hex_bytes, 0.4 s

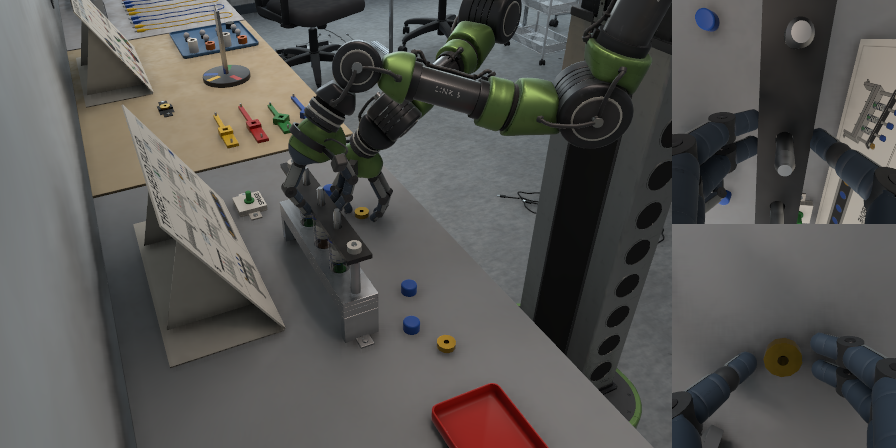R 19 729 1038, 2 100 0, 93 -1 -38, 42, tips 0 -30 146, 12 29 147, -12 29 146. L -51 579 846, 0 100 0, -92 0 -38, 35, tips 0 27 145, 12 -25 146, -12 -25 146. Base. Camera 1549, -3 59 80, 100 5 0

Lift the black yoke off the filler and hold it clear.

800800800800800800ABA8008008008008008008008008007FF8027C2800800800D73800800800800800800800800800800800800
